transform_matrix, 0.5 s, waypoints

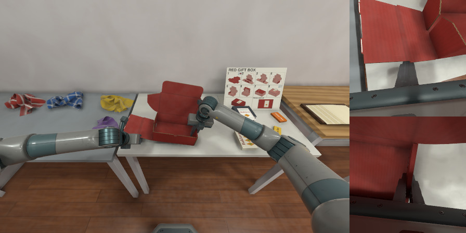R 635 -109 818, 16 15 -98, -2 -99 -16, 9. L 579 204 826, 54 -19 -82, -12 -98 15, 0. Base. Head 0 43. Camera 137 1 1436, 72 0 -69, 1 -100 0
right matrix: 0.986 -0.024 0.164 0.635 -0.049 -0.988 0.149 -0.109 0.158 -0.155 -0.975 0.818; gripper: 0.009
left matrix: 0.831 -0.121 0.543 0.579 -0.019 -0.982 -0.189 0.204 0.556 0.147 -0.818 0.826; gripper: 0.000
base: 0.000 0.000 0.000
head: 0.006 0.756

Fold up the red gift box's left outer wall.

right matrix: 0.988 -0.016 0.152 0.633 -0.016 -1.000 0.000 -0.106 0.152 -0.002 -0.988 0.815; gripper: 0.000
left matrix: 0.845 -0.165 0.509 0.585 -0.015 -0.958 -0.286 0.205 0.535 0.234 -0.812 0.834
base: 0.000 0.000 -0.001
